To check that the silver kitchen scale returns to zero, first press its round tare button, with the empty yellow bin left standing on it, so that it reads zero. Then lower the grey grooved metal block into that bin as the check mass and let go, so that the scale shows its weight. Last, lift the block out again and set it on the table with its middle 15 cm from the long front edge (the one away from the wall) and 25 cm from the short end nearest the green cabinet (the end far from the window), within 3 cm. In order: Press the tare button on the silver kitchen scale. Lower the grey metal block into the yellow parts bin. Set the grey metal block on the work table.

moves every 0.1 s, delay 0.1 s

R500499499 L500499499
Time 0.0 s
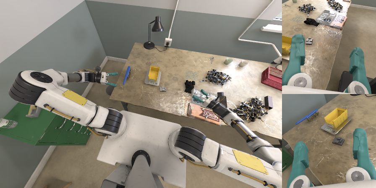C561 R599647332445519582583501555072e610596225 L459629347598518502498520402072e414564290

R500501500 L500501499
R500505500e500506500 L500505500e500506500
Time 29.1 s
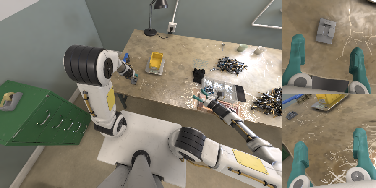C561 R599647332445519582583501555072e610596225 L481646372513585551597500476072e467544294

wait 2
L499500499
hold
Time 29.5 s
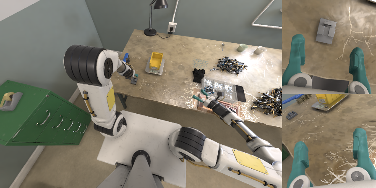C561 R599647332445519582583501555072e610596225 L481646372512585551597500476072e467544294

hold
hold
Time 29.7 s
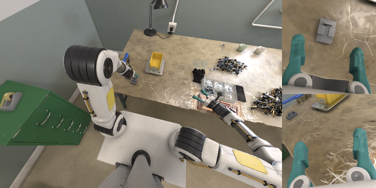C561 R599647332445519582583501555072e610596225 L481646372512585551597500476072e467544294

hold
hold
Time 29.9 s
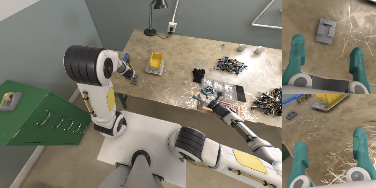C561 R599647332445519582583501555072e610596225 L481646372512585551597500476072e467544294

hold
hold
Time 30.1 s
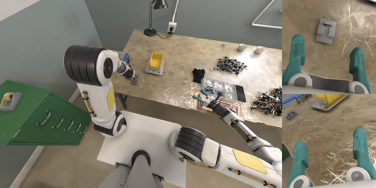C561 R599647332445519582583501555072e610596225 L481646372513585551597500476072e467544294

hold
hold
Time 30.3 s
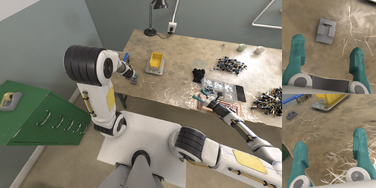C561 R599647332445519582583501555072e610596225 L481646372513585551597500476072e467544294

done
